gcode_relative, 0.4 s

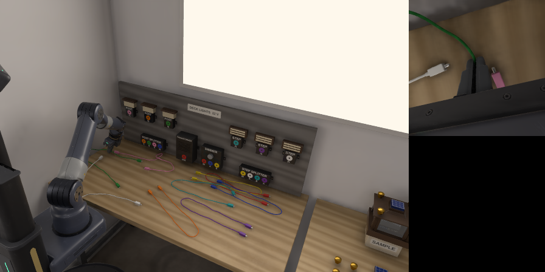R 593 278 24, 0 41 -91, 100 4 1, 3. Base. Camera -563 -925 1037, 78 38 -49, 46 -89 4

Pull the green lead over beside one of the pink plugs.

G91 G1 X-0.9 Y-9.7 Z-2.6 A0.0 B0.0 C0.0 S0.0
